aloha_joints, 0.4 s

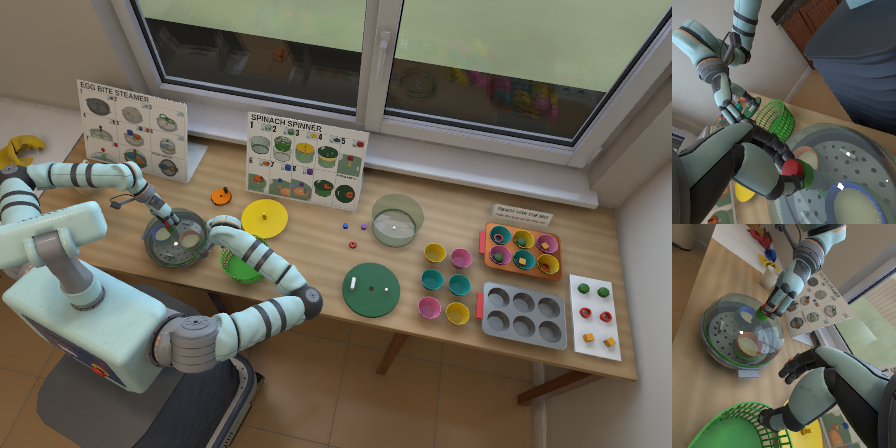R joints 58 43 -50 126 81 -87 49, 403 -21 157, 0 0 -100, 50 86 0, 46, tips 13 10 104, 17 69 105, 4 69 105. L joints 55 73 -52 124 116 -65 -17, 382 156 146, 0 0 -100, 0 100 0, 19, tips 13 -21 105, 19 -53 105, 3 -53 105. Torso joints 227. Base. Camera -41 -602 1354, 47 20 -86, 44 -90 3
[0.960, 1.266, -0.916, 2.167, 2.028, -1.134, -0.292, 0.23, 0.013, -0.021, 0.105, 0.019, -0.053, 0.105, 0.003, -0.053, 0.105, 1.016, 0.751, -0.871, 2.192, 1.420, -1.526, 0.861, 0.57, 0.013, 0.010, 0.104, 0.017, 0.069, 0.105, 0.004, 0.069, 0.105, 0.227, 0.000, 0.000, 0.000]

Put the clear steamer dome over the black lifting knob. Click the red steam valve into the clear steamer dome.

[0.958, 1.264, -0.917, 2.167, 2.025, -1.134, -0.292, 0.33, 0.013, -0.016, 0.105, 0.019, -0.057, 0.105, 0.003, -0.057, 0.104, 1.016, 0.749, -0.872, 2.191, 1.418, -1.526, 0.862, 0.57, 0.013, 0.010, 0.104, 0.017, 0.068, 0.105, 0.004, 0.069, 0.105, 0.227, 0.000, 0.000, 0.000]
